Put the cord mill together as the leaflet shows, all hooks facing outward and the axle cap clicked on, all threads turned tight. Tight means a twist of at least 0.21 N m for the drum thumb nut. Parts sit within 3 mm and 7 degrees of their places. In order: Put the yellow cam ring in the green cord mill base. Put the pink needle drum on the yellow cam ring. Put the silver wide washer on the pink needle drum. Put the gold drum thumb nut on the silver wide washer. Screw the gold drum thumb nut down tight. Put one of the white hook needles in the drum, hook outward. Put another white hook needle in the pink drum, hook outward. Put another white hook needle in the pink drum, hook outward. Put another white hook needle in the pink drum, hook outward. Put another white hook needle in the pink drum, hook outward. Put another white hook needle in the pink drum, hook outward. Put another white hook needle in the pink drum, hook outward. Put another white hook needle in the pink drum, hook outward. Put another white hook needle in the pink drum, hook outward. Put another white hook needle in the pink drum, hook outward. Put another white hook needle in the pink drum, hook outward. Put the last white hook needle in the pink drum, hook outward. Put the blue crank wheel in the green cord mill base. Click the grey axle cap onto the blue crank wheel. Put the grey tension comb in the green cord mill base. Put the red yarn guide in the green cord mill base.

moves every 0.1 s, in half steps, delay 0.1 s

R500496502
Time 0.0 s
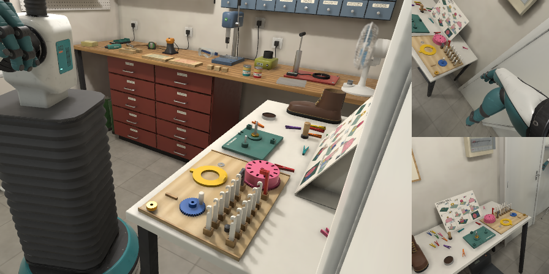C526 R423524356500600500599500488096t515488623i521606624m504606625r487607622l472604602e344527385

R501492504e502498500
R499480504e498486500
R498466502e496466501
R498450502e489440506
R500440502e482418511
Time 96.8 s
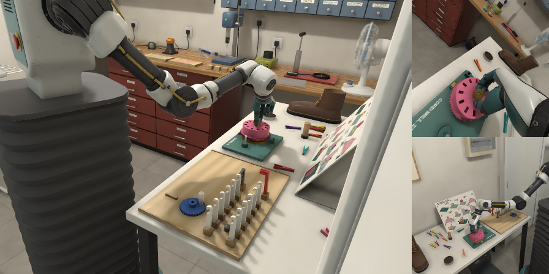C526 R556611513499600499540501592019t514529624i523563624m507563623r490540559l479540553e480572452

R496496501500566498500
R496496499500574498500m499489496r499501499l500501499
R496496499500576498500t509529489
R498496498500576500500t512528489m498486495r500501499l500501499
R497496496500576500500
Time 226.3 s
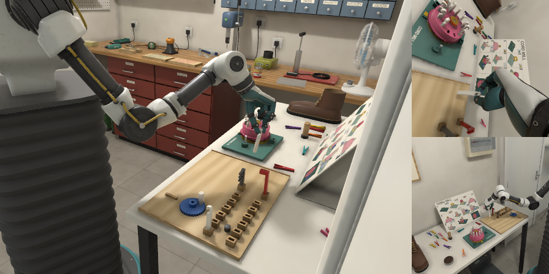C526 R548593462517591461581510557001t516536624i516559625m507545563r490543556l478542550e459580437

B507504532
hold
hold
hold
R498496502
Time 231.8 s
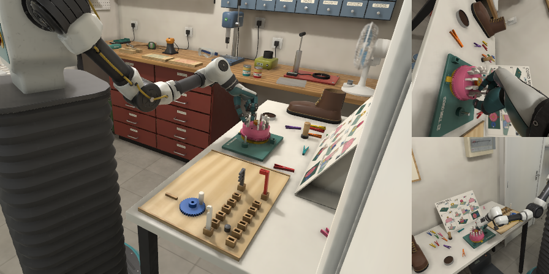C526 R546605508522587456589501546013t515527624i515567625m507544570r490541563l478540556e452574471

R492444475502506500500m500500502r500500502
R486446446506514499500m499500502
R478468410508524501500m499500502r500500502l500500502
R474488387511528502500
R472496377511532502500m500500502
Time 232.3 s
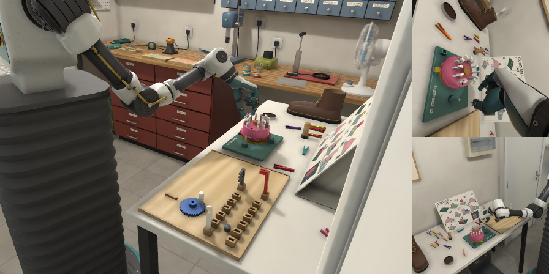C526 R542597492516590459594499534013t515527624i515567625m506543573r490541566l478539559e450580462

R472496377510532500500
R472496379511532502500l501500500
R472496377511532502500
R472494379511532502500
R472496377511532502500
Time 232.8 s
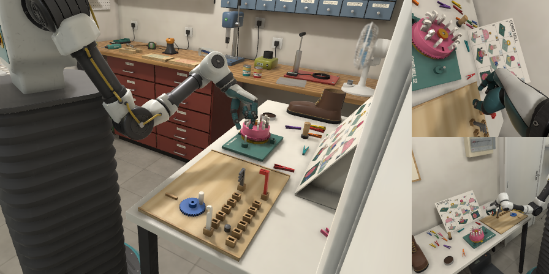C526 R536597462504594465600498507013t515527624i515567625m506543574r490541566l479540559e450586437

R474496377511532502500
R473496383509532503500
R475494393508528501500
R479494416506522501500
R486494442504516501500
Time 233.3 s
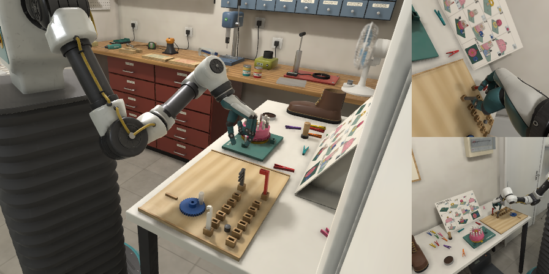C526 R529597434496596473598499483013t515527624i515567625m506544574r490541566l479540559e454578398

R493496471504510501500
hold
R498498502
hold
hold
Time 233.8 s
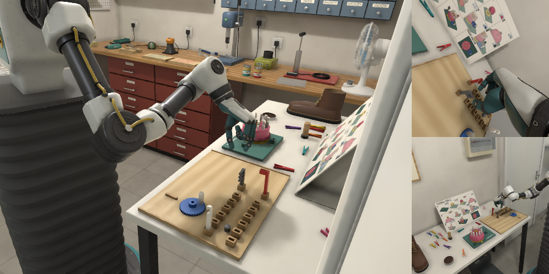C526 R528596431495597475598500478013t515527624i515567625m506544574r490541566l479540559e455572390

hold
hold
R500498502
R503498504
hold
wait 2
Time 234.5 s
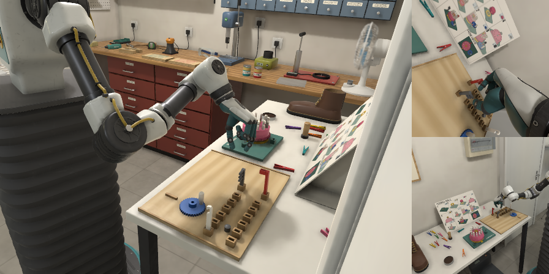C526 R529597431494597475598500478013t515527624i515567625m506544574r490541566l479540559e455572390

B500500499
B499500490
B496499475
B493498457
B491497443
B490497434
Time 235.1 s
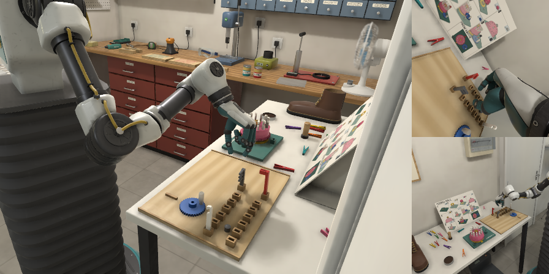C526 R525597417492597475595500470013t515527624i515567625m506544574r490541566l479540559e446572381

B490497432
B490497437
B492498447
B494499462
B497499481
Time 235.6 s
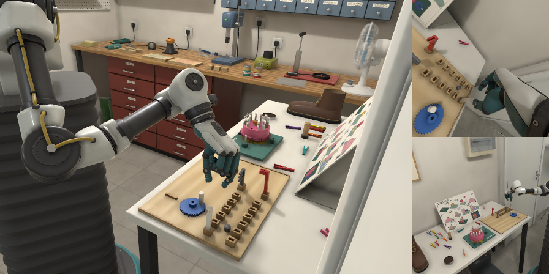C526 R508596383488597478587500450013t515527624i515567625m506544574r490541566l479540559e425572367

hold
hold
hold
hold
hold
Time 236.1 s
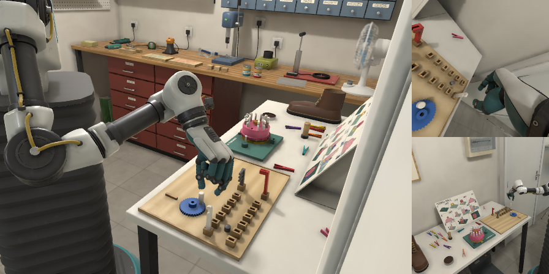C526 R507597381487597478586500449013t515527624i515567625m506544574r490541566l479540559e424572366

R500510502
R502528502500502500500
R503550504
R503560504
R501552504
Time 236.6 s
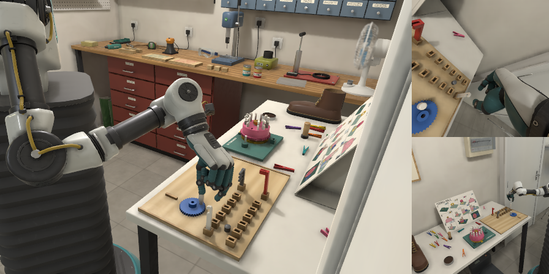C526 R507604381486597478585500448013t515527624i515567625m506544574r490541566l479540559e422577371

R498534502t500505500i500495500
R498516502
Rt500505500i500495500
R500498502t500505500i501495500
Rt500504500i501495500
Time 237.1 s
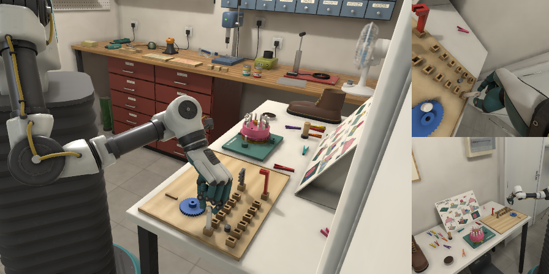C526 R507610381487597478585500448006t515532624i515562625m506544574r490541566l479540559e420579373

Rt500504500i501495500
Rt500503499i500497499
Rt501509497i501491497m500500498r500500498l500500499
Rt502516494i502485494m500500497r500500497l500500497
Rt502517494i503484494
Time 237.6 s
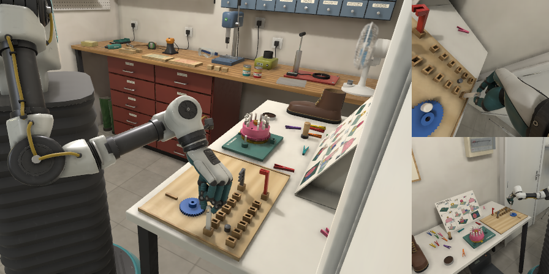C526 R507610381487597478585500448001t515535624i516559626m506544574r490541565l479540559e420579373

R500492502t502517494i503483493m500500497r500500497
R500480502m500500497r500500497l501501498
R501456504m500500497l501501498
R499432506i503484494m500500497r499500497l500501498
R507432529500492500500
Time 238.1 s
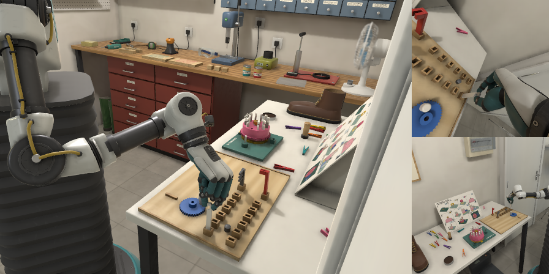C526 R508605381487597478585500448001t515535624i516558625m506544569r491541561l479540555e422576370

R520452569500476500500m500500497r500500497l500500498
R533474604498464502500
R537484617498460500500m500500497r500501498l500501498
R539488619498460500500
R537490615500458500500m500500497r500501499l500501498
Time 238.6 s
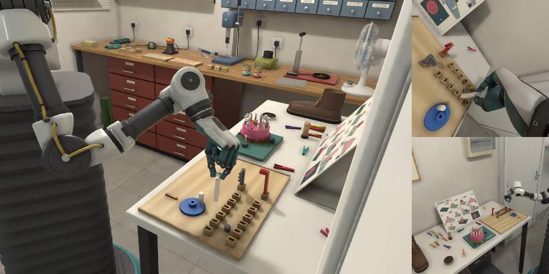C526 R514596401492597475595500470001t515535624i517558625m506544565r490541557l478541552e429587398

R537488615500458500500
R536488613500458500500m500501498r500501499
R534488614500458500500
R535488616500458500500
R535486616502458498500
